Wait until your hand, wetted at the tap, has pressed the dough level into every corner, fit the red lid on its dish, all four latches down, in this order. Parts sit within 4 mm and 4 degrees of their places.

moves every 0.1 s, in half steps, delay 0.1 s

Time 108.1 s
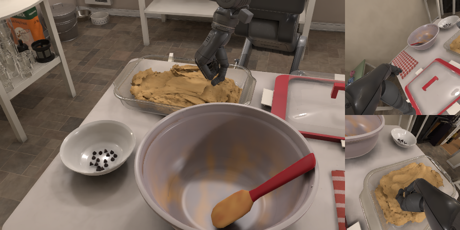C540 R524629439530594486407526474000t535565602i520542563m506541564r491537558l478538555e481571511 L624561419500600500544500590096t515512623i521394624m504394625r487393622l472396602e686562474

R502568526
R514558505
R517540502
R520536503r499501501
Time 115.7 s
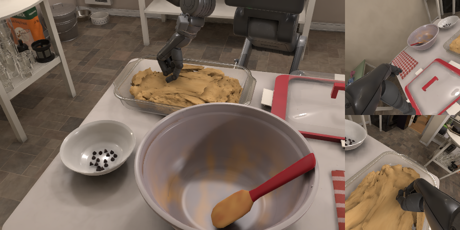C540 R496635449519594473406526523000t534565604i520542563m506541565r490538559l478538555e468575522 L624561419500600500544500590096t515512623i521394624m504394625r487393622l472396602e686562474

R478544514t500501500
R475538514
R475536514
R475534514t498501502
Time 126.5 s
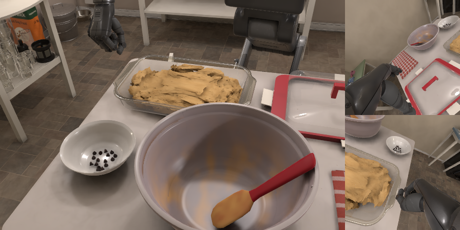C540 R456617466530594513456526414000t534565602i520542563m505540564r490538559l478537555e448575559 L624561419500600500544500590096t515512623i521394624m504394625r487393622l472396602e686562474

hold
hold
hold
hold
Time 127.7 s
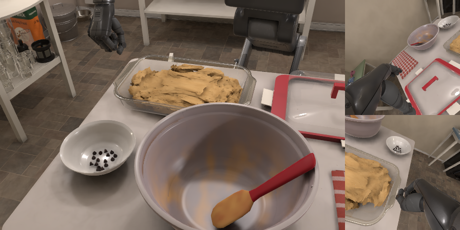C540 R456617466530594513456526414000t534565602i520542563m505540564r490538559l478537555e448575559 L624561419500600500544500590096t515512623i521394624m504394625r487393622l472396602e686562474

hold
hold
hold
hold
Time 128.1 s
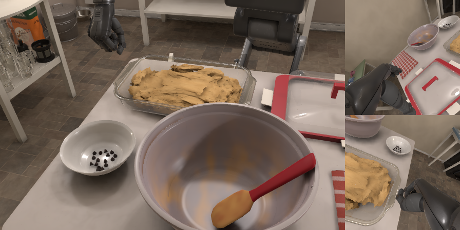C540 R456617466530594513456526414000t534565602i520542563m505540564r490538559l478537555e448575559 L624561419500600500544500590096t515512623i521394624m504394625r487393622l472396602e686562474

hold
hold
hold
hold
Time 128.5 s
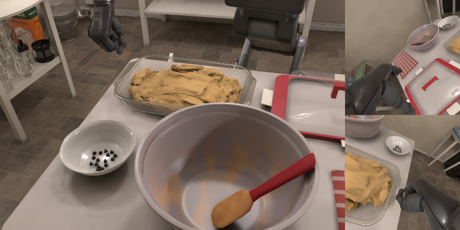C540 R456617466530594513456526414000t534565602i520542563m505540564r490538559l478537555e448575559 L624561419500600500544500590096t515512623i521394624m504394625r487393622l472396602e686562474

hold
hold
hold
hold
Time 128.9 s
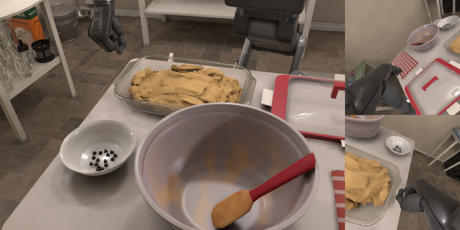C540 R456617466530594513456526414000t534565602i520542563m505540564r490538559l478537555e448575559 L624561419500600500544500590096t515512623i521394624m504394625r487393622l472396602e686562474

hold
hold
hold
hold
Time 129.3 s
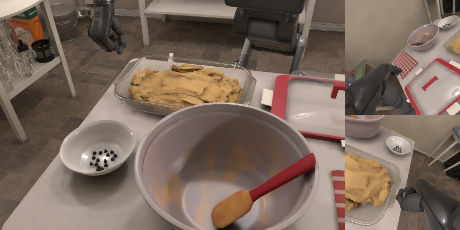C540 R456617466530594513456526414000t534565602i520542563m505540564r490538559l478537555e448575559 L624561419500600500544500590096t515512623i521394624m504394625r487393622l472396602e686562474

hold
R543500500500498500500
R584502499500496500500
R614502499
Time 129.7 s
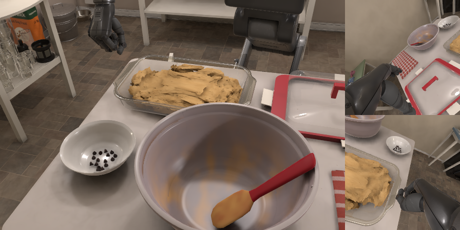C540 R458617466530594513456526414000t534565602i520542563m505540564r490538559l478537555e448575559 L624561419500600500544500590096t515512623i521394624m504394625r487393622l472396602e686562474

R614502499500496500500
R614502499500494500500
R613502498499494498500
R612502499499494498500e516488458
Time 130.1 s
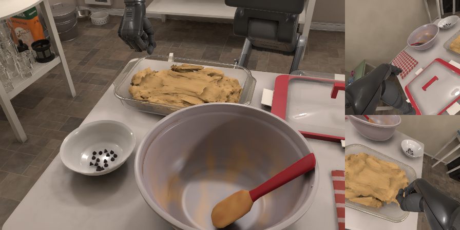C540 R480618465529595514459526413000t534565602i520542563m505540564r490538559l478537555e450575554 L624561419500600500544500590096t515512623i521394624m504394625r487393622l472396602e686562474

R610504500
R610512500500494500500
R603530501
R573558500500496500500
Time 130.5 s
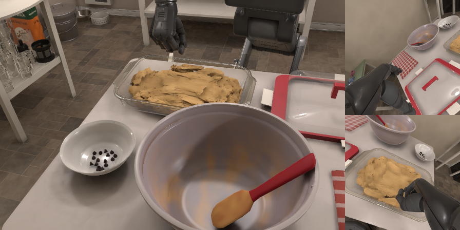C540 R502619464529595515462526411000t534565602i520542563m505540564r490538559l478537555e453573546 L624561419500600500544500590096t515512623i521394624m504394625r487393622l472396602e686562474

R541584502
R508594504
R492584506e497536502
R483556508
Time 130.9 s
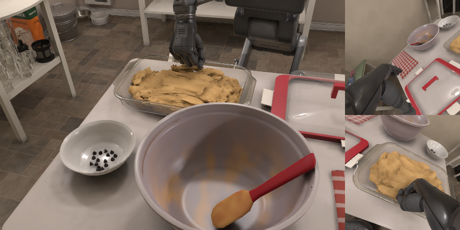C540 R512633464529595516463526411000t535565602i520542563m505540564r490538559l478537555e455579540 L624562419500600500544500590096t515512623i521394624m504394625r487393622l472396602e686562474

R481542512
R478536514t498498504
R476536515m501500500
R475534516t496497505
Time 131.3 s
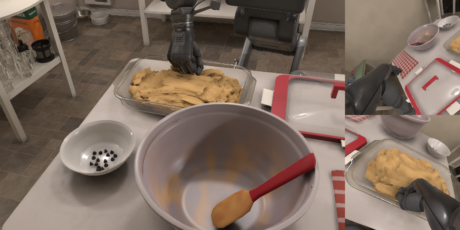C540 R510637463529595513464524410000t537568598i521542563m505540564r490538558l478537555e454581541 L625562420500600500544500590096t515512623i521394624m504394625r487393622l472396602e686562474

R475532516t496496506
Rm501501501
R482524516t495495506r501500501
R484484515t494495506
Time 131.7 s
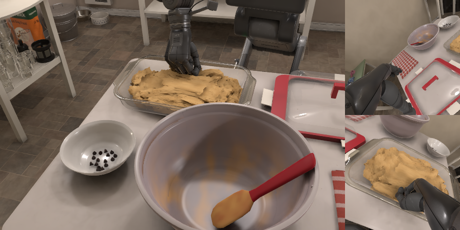C540 R508638464529595513465523409000t538567599i521542563m505540563r490538558l478537555e453581543 L625562419500600500544500590096t515512623i521394624m504394625r487393622l472396602e686562474

R492444513t493494507m500501502
R526434498t493495506
R570452483t498499501m499500500
R585500477t502502497r499500499
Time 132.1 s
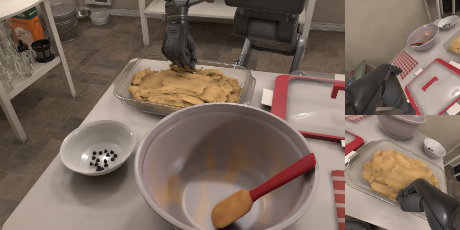C540 R507630465529595515463526411000t532562605i520542563m506541565r491538559l478537555e454577543 L623561419500600500544500590096t515512623i521394624m504394625r487393622l472396602e685562474

R573534478t502503497
R544560485t502503497e523522460
R521566492
R510556497
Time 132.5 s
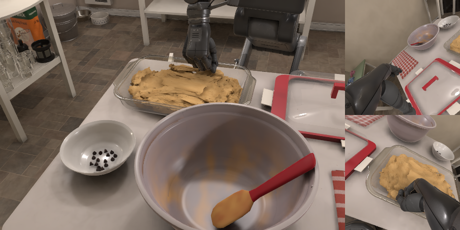C540 R522634460529595515463526411000t534564602i521542563m505541564r490538559l478537555e460578531 L624562419500600500544500590096t515512623i521394624m504394625r487393622l472396602e686562474

R513546500
R516540501
R518538501r500500501
R517538502m501500501
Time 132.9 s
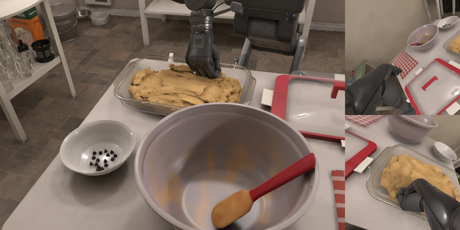C540 R523637458529595512463523410000t535567599i521542563m505540563r490538558l478537555e461580529 L624561420500600500544500590096t515512623i521394624m504394625r487393622l472396602e686562474

R517536502t499498504
Rt499498505
R512526506
R509488506t500497506m499501501
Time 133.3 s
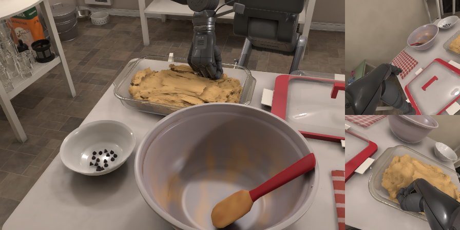C540 R525638457529595512462522410000t534567599i521542563m506540564r490537558l478537555e462580528 L624561420500600500544500590096t515512623i521394624m504394625r487393622l472396602e686562474

R508444501
R498422477t500496506
R482420449502502499500t500499501
R469448426502506499500t500501498
